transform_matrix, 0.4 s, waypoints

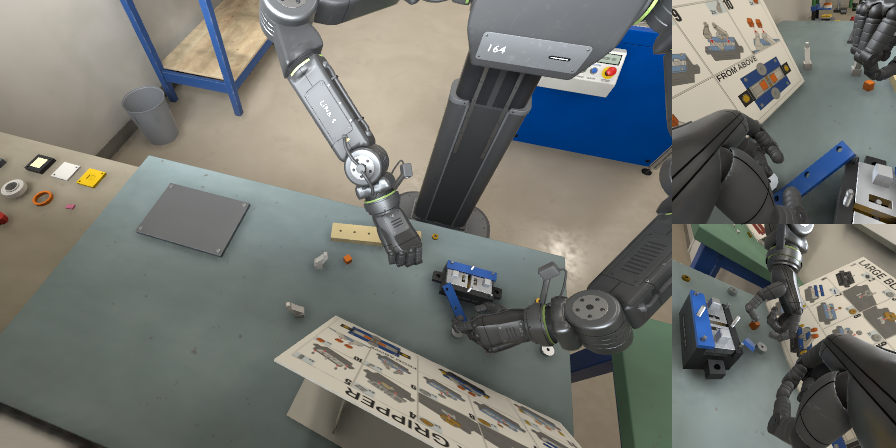R 526 -133 80, 13 18 -97, 69 69 22, 0, tips 14 34 90, 16 43 91, 6 36 58, -9 35 51, -18 34 47. L 584 -1 46, -44 -36 -82, -68 73 5, 15, tips 14 -20 91, 14 -59 91, 5 -37 63, -8 -34 55, -18 -33 50. Base. Camera 855 -162 677, -52 -17 -84, -30 95 -1
right matrix: -0.716 0.686 0.128 0.526 0.697 0.693 0.182 -0.133 0.036 0.219 -0.975 0.080; gripper: 0.000; thumb: 0.014 0.034 0.090; index: 0.016 0.043 0.091; middle: 0.006 0.036 0.058; ring: -0.009 0.035 0.051; little: -0.018 0.034 0.047
left matrix: -0.585 -0.682 -0.439 0.584 -0.582 0.730 -0.358 -0.001 0.565 0.046 -0.824 0.046; gripper: 0.015; thumb: 0.014 -0.020 0.091; index: 0.014 -0.059 0.091; middle: 0.005 -0.037 0.063; ring: -0.008 -0.034 0.055; little: -0.018 -0.033 0.050
base: 0.000 0.000 0.000

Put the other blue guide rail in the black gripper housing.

right matrix: -0.716 0.686 0.128 0.526 0.697 0.693 0.182 -0.133 0.036 0.220 -0.975 0.080; thumb: 0.014 0.035 0.089; index: 0.017 0.041 0.090; middle: 0.005 0.036 0.058
left matrix: -0.588 -0.689 -0.424 0.572 -0.594 0.723 -0.351 -0.012 0.549 0.046 -0.835 0.018; gripper: 0.014; thumb: 0.014 -0.021 0.090; little: -0.017 -0.032 0.050
